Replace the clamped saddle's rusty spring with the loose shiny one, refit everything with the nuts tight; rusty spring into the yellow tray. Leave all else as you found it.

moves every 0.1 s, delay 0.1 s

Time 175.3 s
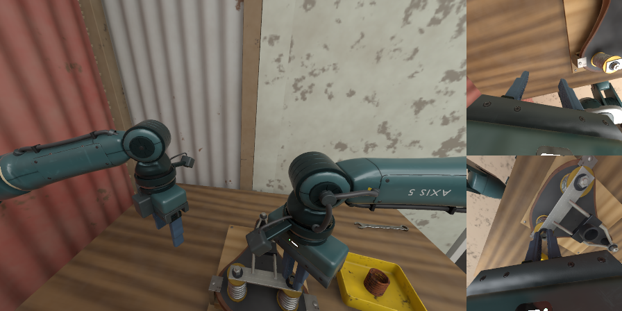C523 R531584298500600500459500591012e604523284 L468576318500600500578500437060e396538302

R499500501501559501500
R500500501501558501500
R500499501501559501500e497486495
R500499501501559501500
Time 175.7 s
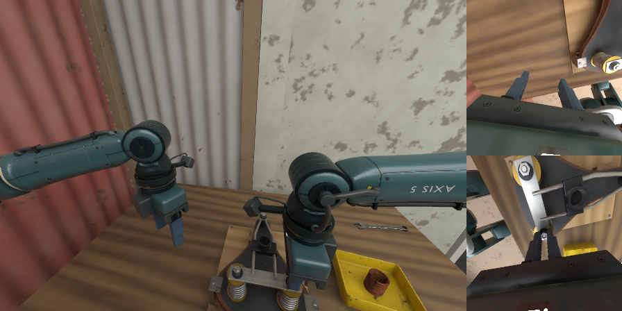C523 R531584298500600500540500592012e604519282 L468577318500600500578500437060e396538302

R499499501501558500500
R500499501501559501500e494486495
R500499501501559501500
R500499501501559501500e495483493
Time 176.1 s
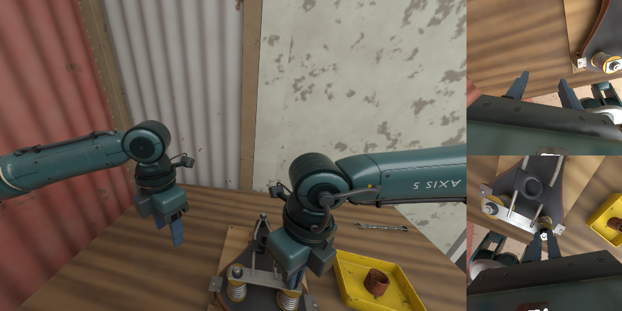C523 R531584298500600500591500542012e603514281 L468577318500600500578500437060e396538302

R500499501500558501500
R500499501500559501500
R500499501500559500500
R500499501501559500500e491481492
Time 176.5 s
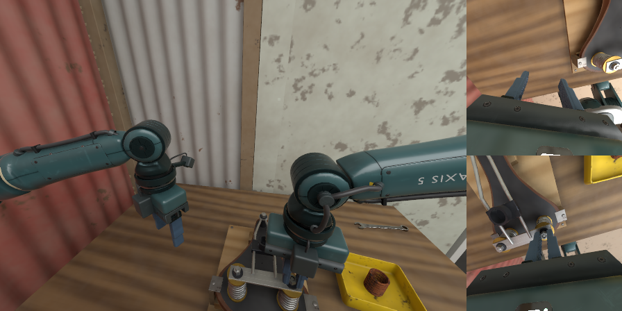C523 R531584298500600500592500460012e601508278 L468577318500600500578500437060e396538302

R500499501501558501500
R500499501501555501500
R500499501500535500500
R500498501500514500500
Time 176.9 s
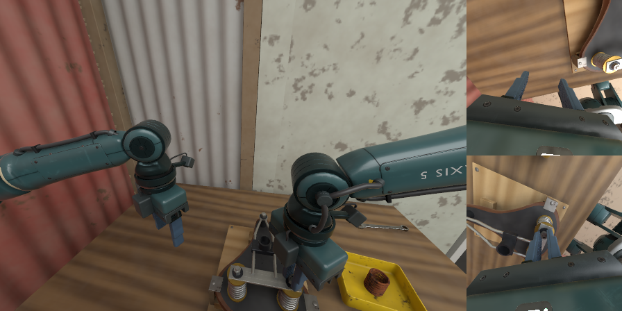C523 R531584298500600500533500406012e598502275 L468577318500600500578500437060e396538302

hold
hold
R500500501500498500513
R500500501500492500500
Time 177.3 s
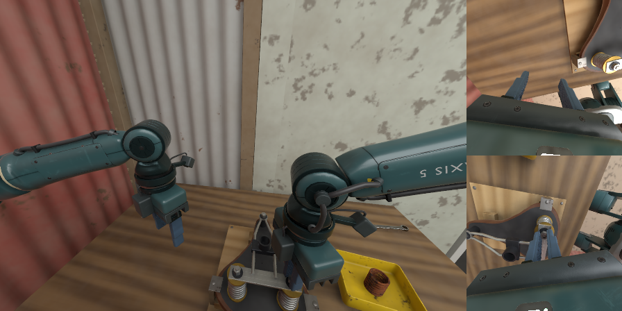C523 R531584298500600500521500402012e597501275 L468576318500600500578500437060e396538302

R500501500500473500500
R500501500500453499500
R500501500500441499500e507513506
R500500500500440499500
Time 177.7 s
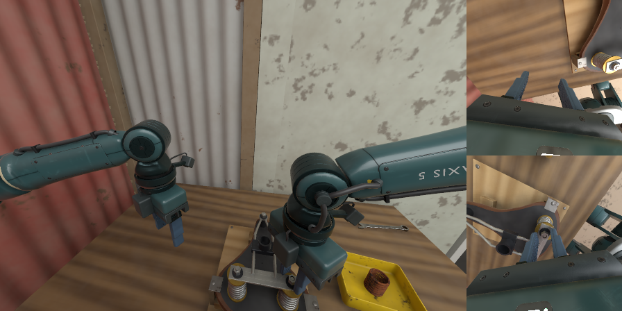C523 R531584298500600500554500416025e598504277 L468577318500600500578500437060e396538302

R500500499500439499500
R500500499500440499500
R500501500500440500500
R500501500500440500500
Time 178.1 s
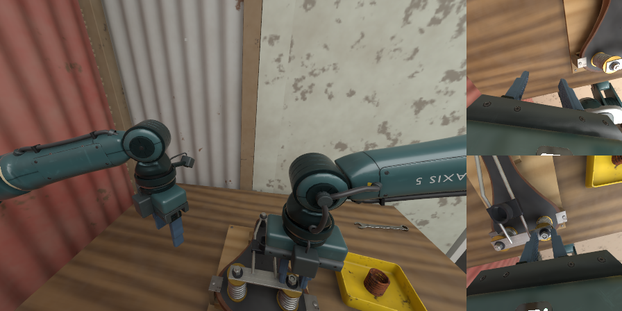C523 R530584298500600500599500486025e601510279 L468577318500600500578500437060e396538302

R501500500500440499500e504512504
R500500500500440499500
R500500500500440499500
R500500500500440499500
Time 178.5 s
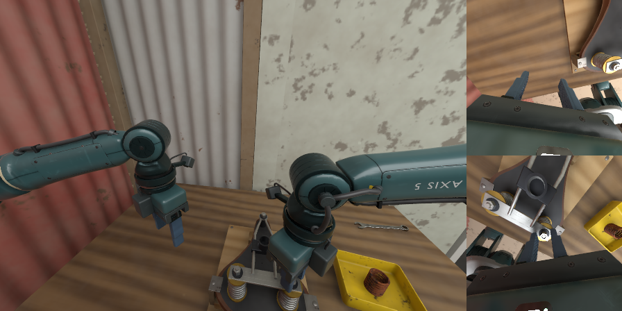C523 R531584298500600500567500574025e604518282 L468577318500600500578500437060e396538302

R500500500500440499500e502511504
R500500500499439499500
R500500500499440499500
R500501500500440500500e502510502
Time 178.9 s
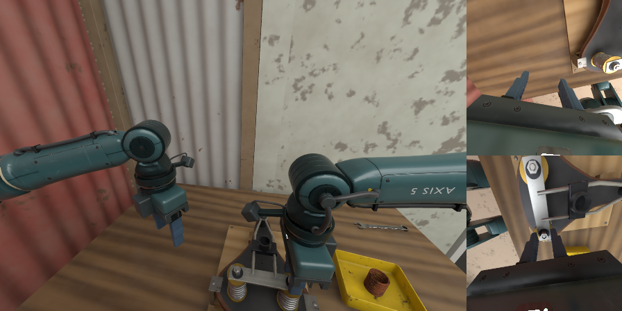C523 R531584298500600500498500600025e604522283 L468577318500600500578500437060e396538302

R500501500500440500500
R500500500500439499500
R500500500500440499500
R500500500500440499500
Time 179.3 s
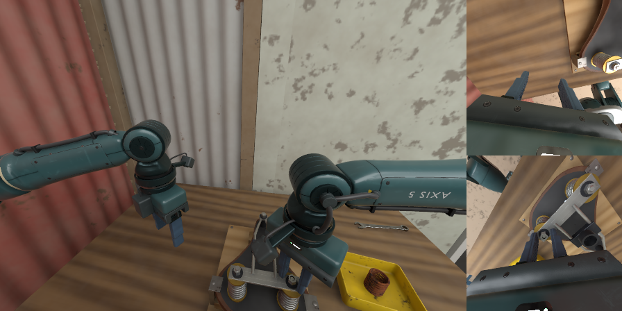C523 R531584298500600501416500555025e605528285 L468577318500600500578500437060e396538302

R500500500499440499500e501507502
R500500500499439499500
R500500500500440499500
R500500500500444500475
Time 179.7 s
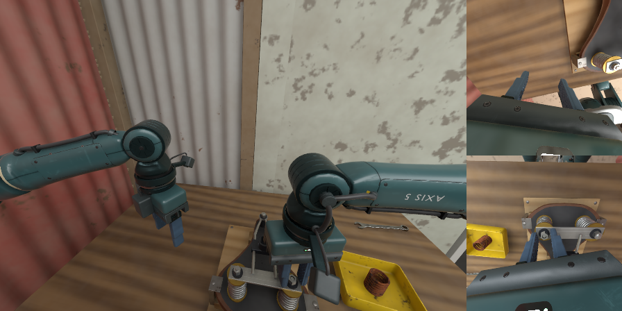C523 R531584298500600500404500473025e605531286 L468577318500600500578500437060e396538302

R500500500500461500500
R500500500500487500500
R500500500500518500500
R500500500500543500500e500490498
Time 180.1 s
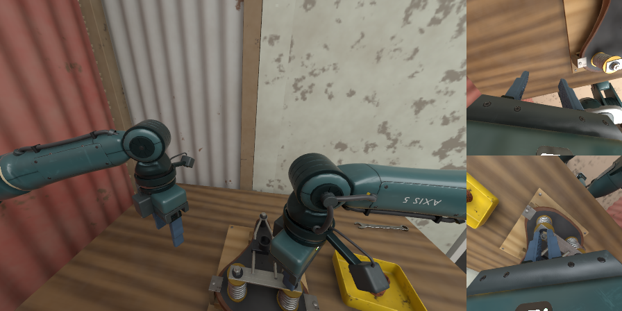C523 R531584298500600500425500434013e605533286 L468576318500600500578500437060e396538302

R500500500500556500500
R500500500500559500500
R500500500500559501500
R500500500500558501500e499489497
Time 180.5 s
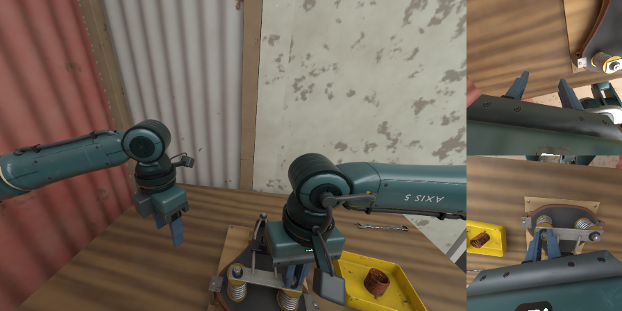C523 R530584298500600500400500509012e605529285 L468576318500600500578500437060e396538302

R500500500501558501500
R500500500501559501500
R500500500500559501500e498490497
R500500500500558501500
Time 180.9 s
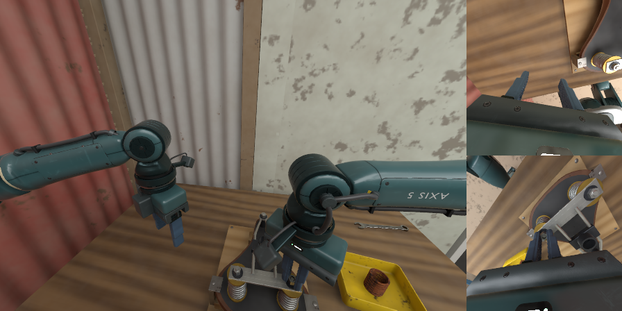C523 R531584298500600500440500580012e605525284 L468577318500600500578500437060e396538302

R500500501500558501500
R500500501500558501500e498488496
R500500501501559501500
R500500501501558500500
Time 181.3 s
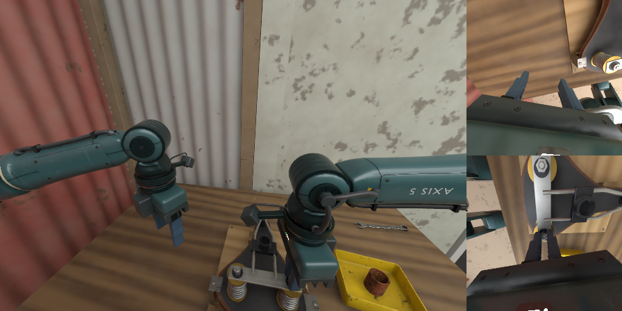C523 R531584298500600500518500598012e604520283 L468576318500600500578500437060e396538302

R500500501501558501500
R500500501501558501500e497486495
R500500501500559501500
R500500501500559500500
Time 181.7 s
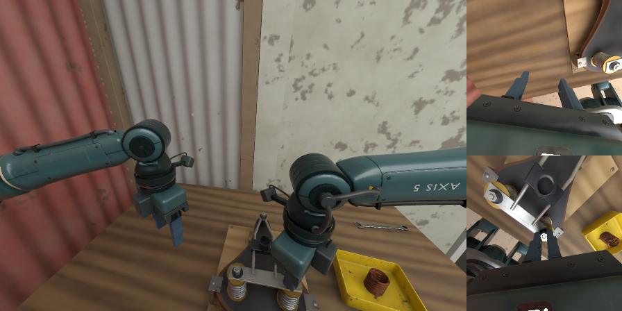C523 R531584298500600500585500552012e603515281 L468576318500600500578500437060e396538302

R500500501501558500500e495485495
R500500501501558501500
R500500501501558501500
R500500501500558501500e493483494
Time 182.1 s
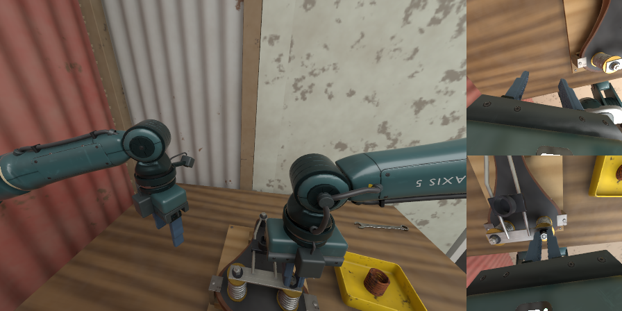C523 R531584298500600500596500472012e601509279 L468576318500600500578500437060e397538302

R500499501500559501500
R500499501500558501500
R500499501500558500500
R500499501501555500500
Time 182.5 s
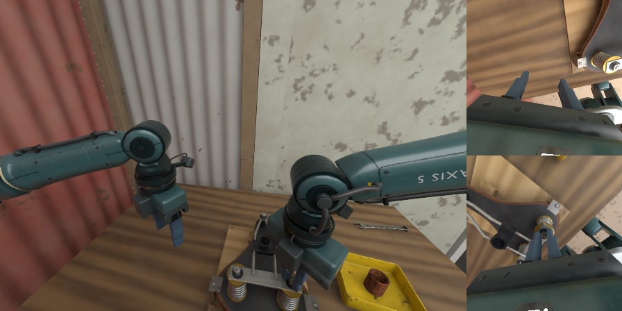C523 R531585298500600500553500415012e599504277 L468577318500600500578500437060e396538302

R500499501501536500500
hold
hold
R500499501500500500500
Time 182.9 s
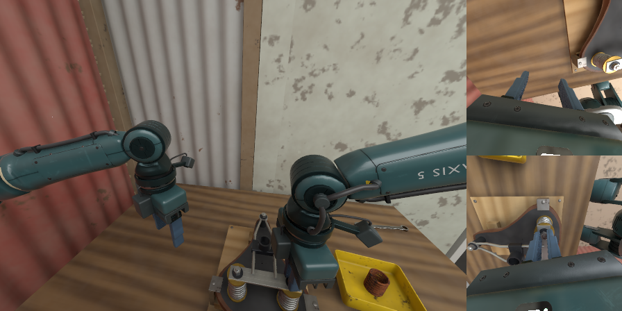C523 R531585298500600500504500400012e596500275 L468577318500600500578500437060e396538302

hold
R500499501501499500513
R500499501501498500500
R500500500500493500500
R500500499499473500500
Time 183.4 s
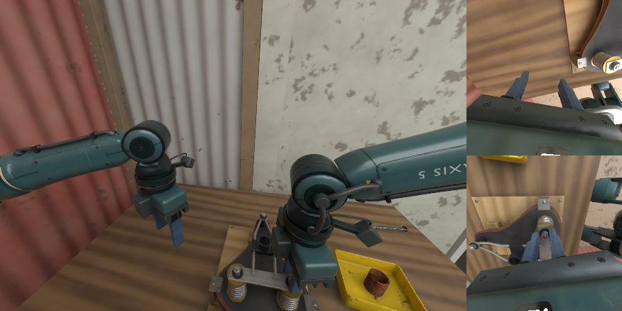C523 R531584298500600501505501400025e596500275 L468577318500600500578500437060e396538302

R500500499500453499500e507512505
R501501500500442499500
R500501500500440499500
R500500500500440499500
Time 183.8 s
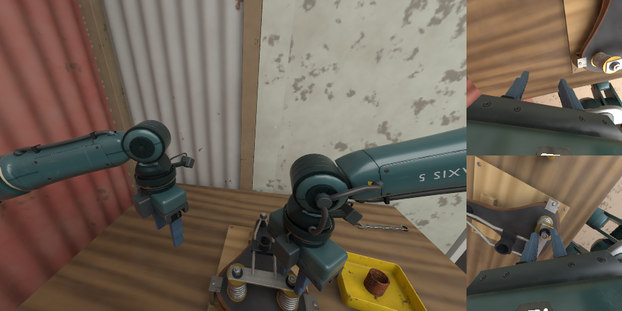C523 R531584298500600500565500424025e600507278 L468577318500600500578500437060e396538302

R500500500500440499500e506514506
R500500500500439499500
R500500500500440499500
R500501500499440499500
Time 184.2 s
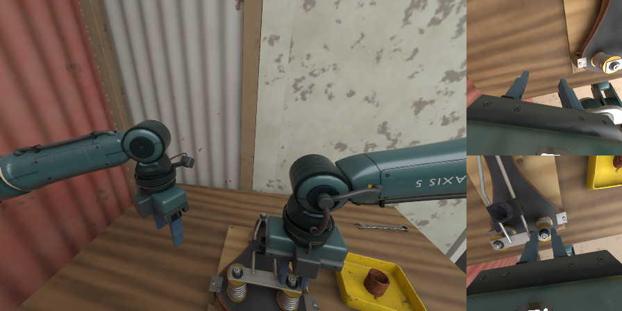C523 R531584298500600501599500490025e602511280 L468577318500600500578500437060e396538302

R500501500499440499500e504513504
R500500500500440499500
R500500500500440500500
R500500500500440500500
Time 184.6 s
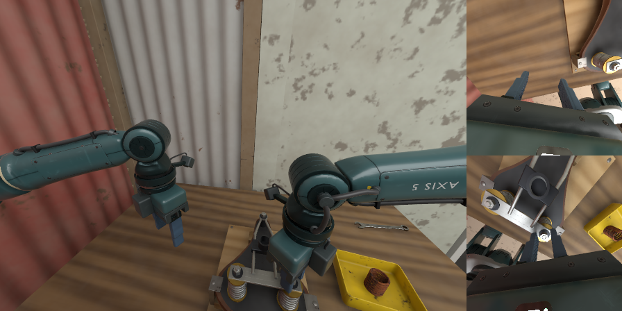C523 R531584298500600500572499569025e603517282 L468576318500600500578500437060e396538302

R501500500500440499500e502510503
R500500500500439499500
R500500500500440499500
R500500500500440499500
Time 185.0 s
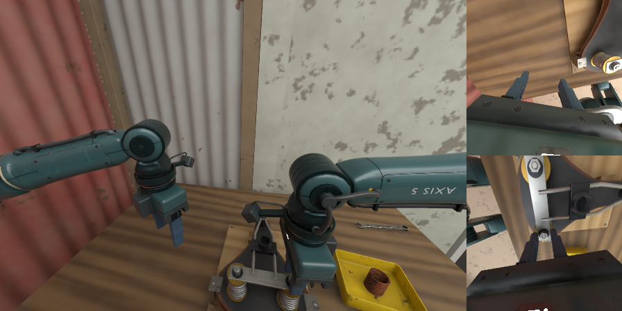C523 R531584298500600500495500600025e604522283 L468576318500600500578500437060e396538302

R500500500499439499500e501509503
R500501500499439499500
R500500500500440499500
R500500500500440500500
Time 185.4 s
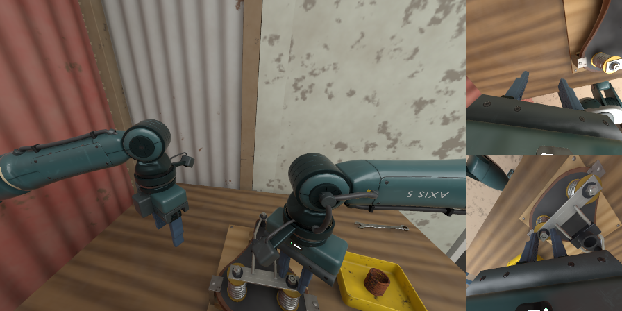C523 R531584298500600500421500561025e605527285 L468576318500600500578500437060e396538302

R500500500500439500500e500508502
R500501500500439499500
R500500500500444499475
R500501500499462499500
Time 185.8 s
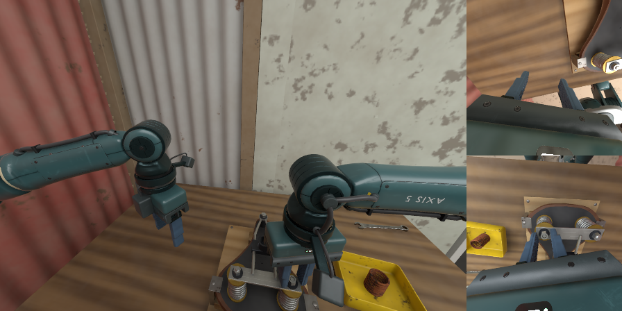C523 R531584298500600501402500479025e605531286 L468577318500600500578500437060e396538302

R500500500500487500500
R500500500500520500500
R501500500500546500500e499491498
R500500500500559500500
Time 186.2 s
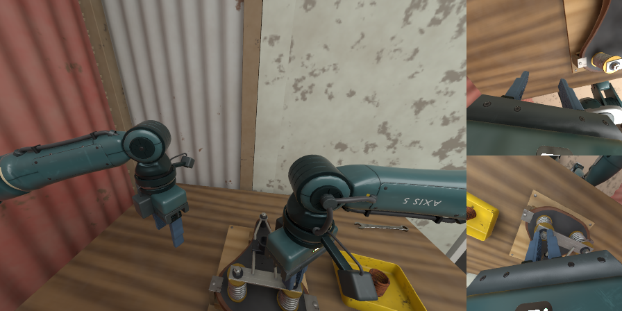C523 R530585298500600500406500467012e605531286 L468577318500600500578500437060e396538302

R500500500500561501500
R500500500500562501500e499488497
R500500500501561501500
R500500500501561500500
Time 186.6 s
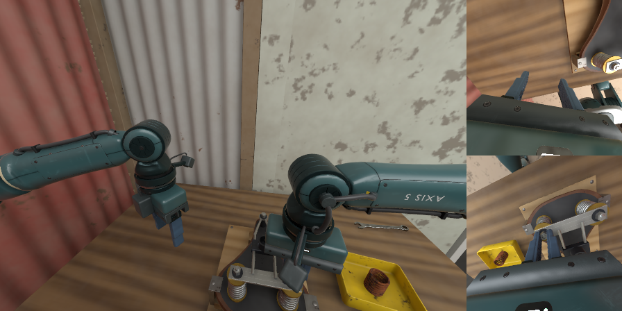C523 R531585298500600500414500551012e605527285 L468577318500600500578500437060e396538302

R500500500500560501500
R500500500500562501500e499488496
R500500500501561501500
R499500500501561501500
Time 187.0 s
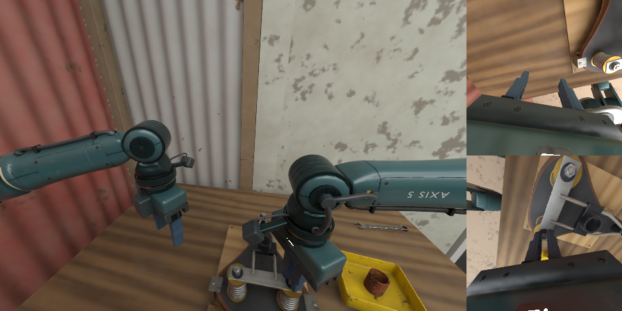C523 R531585298500600500483500599012e604522283 L468577318500600500578500437060e396538302

R499500501501561501500e498487496
R499500501500561501500
R499500501500562501500
R500500501501561501500e497486495
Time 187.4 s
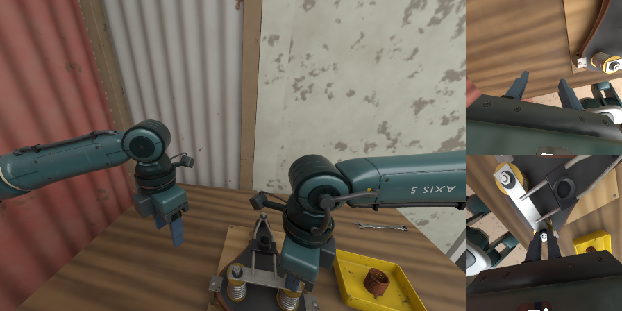C523 R531585298500600500565500576012e603518282 L468576318500600500578500437060e396538302

R500499501501560501500
R500499501501561501500
R500499501501562501500e495484494
R500499501500561501500
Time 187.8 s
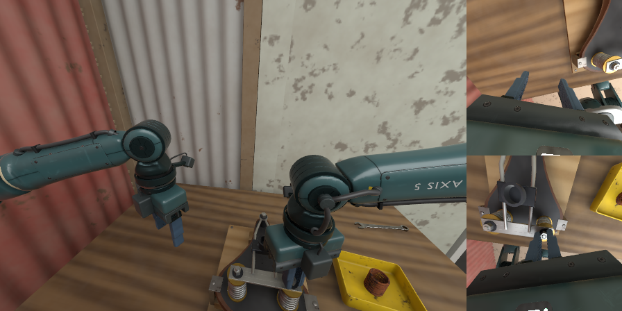C523 R531585297500600500600500500012e602512280 L468577318500600500578500437060e396538302

R500499501500562501500
R500499501500561500500e492482493
R500499501501561500500
R500499501501561500500
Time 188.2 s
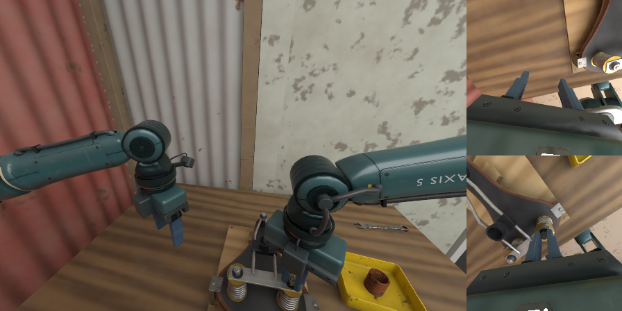C523 R530585297500600500572500431012e600507278 L468577318500600500578500437060e396538302

R500499501501557501500
R501499501500537501500
hold
R501499501500502500500
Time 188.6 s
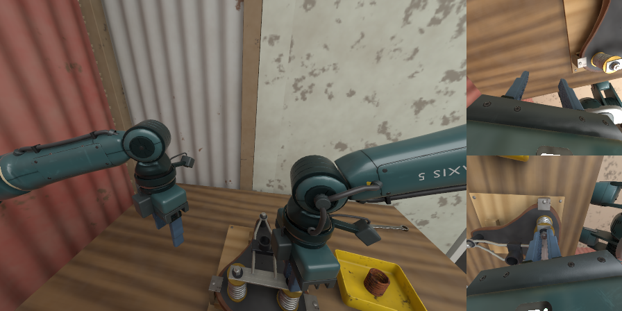C523 R531585298500600500504500400012e597501275 L468577318500600500578500437060e397538302

hold
R500500500500500500500
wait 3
R500499500500498500513
R500499501500492500500
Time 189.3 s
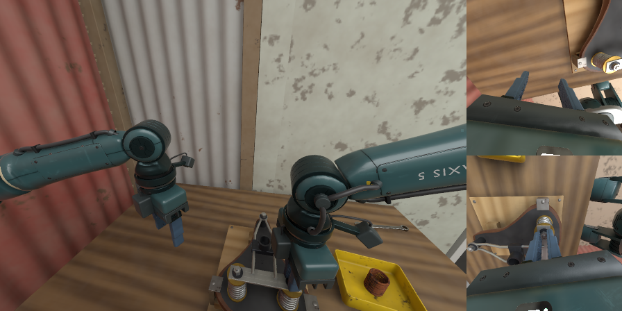C523 R530585298500600500504500400014e597501275 L468577318500600500578500437060e396538302

R500499501500473499500
R501500500500453499500
R500500500500443499500
R500501500500440499500
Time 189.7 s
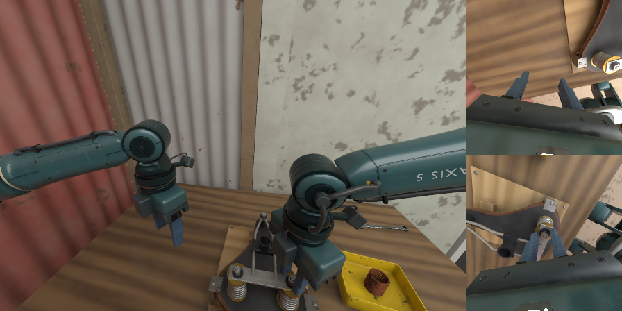C523 R531584298500600500548500412025e598504277 L468577318500600500578500437060e396538302

R500501500500440499500
R500500500500440500500e506514505
R500500499500439500500
R500500500500440499500
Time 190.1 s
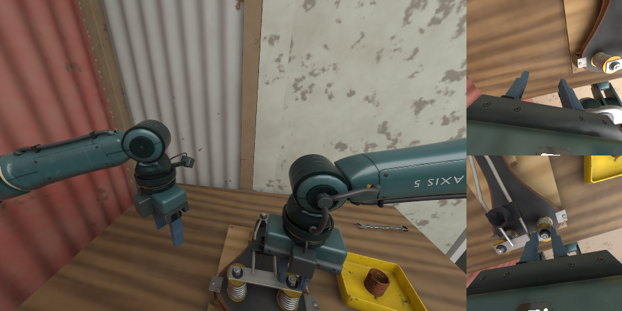C523 R530585298500600500598500479025e601511280 L468577318500600500578500437060e396538302

R501500500500440499500
R500500500500440499500e503512504
R500501500500440499500
R500501500500439499500
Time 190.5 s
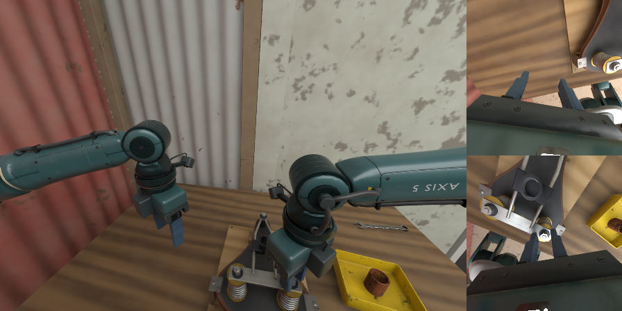C523 R531584298500600500580500560025e603517282 L468577318500600500578500437060e396538302

R500500500500440500500
R500500500499440499500e502509503
R500500500500440499500
R500500500500440499500
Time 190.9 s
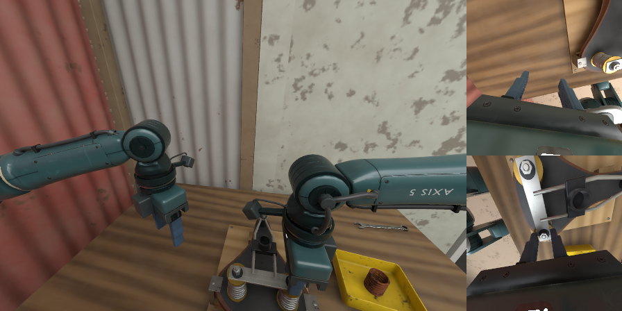C523 R530584298500600500495500600025e604523284 L468576318500600500578500437060e396538302

R500500500500439499500
R500500500499440499500
R500500500499440499500e500509503
R500501500499440500500
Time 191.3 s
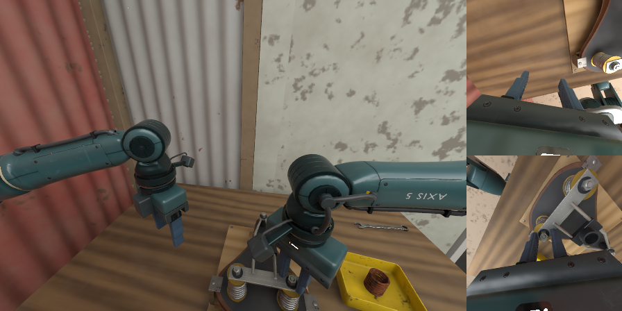C523 R531585298500600500421500561025e605528285 L468576318500600500578500437060e396538302

R500500500500440500500
R500500500500440499500e501508502
R500500500500440499500
R500501500500443499475
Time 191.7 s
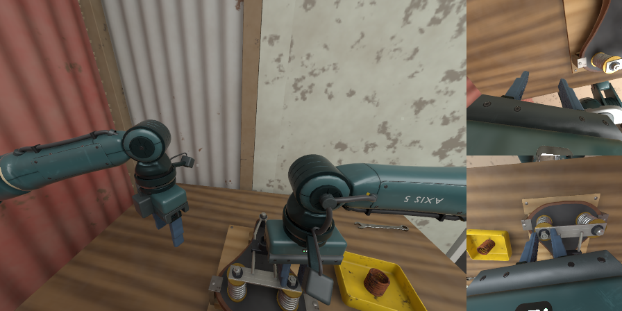C523 R531584298500600500402500480025e605531286 L468577318500600500578500437060e396538302

R500500500500462500500
R500500500500486500500
R501500500500519500500e499495499
R500500500500546500500
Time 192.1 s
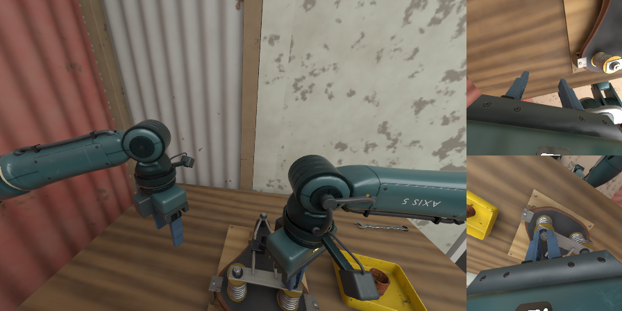C523 R530585298500600500409500458012e605533286 L468576318500600500578500437060e396538302

R500500500500559500500
R500500500500561501500e500489497
R500500500500560501500
R500500500500561501500
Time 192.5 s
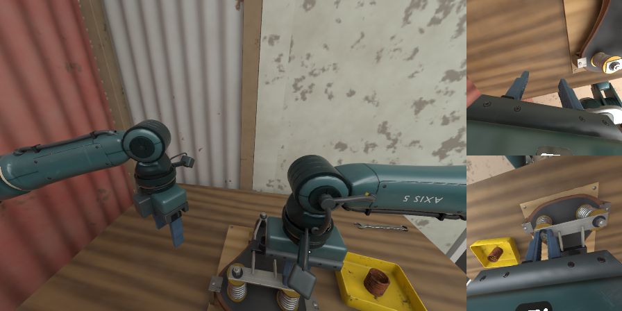C523 R531585298500600500409500541012e605529285 L468577318500600500578500437060e396538302

R500500500501561501500e500490497
R500500500501561501500
R500500500501561501500e499487496
R500499500500561501500
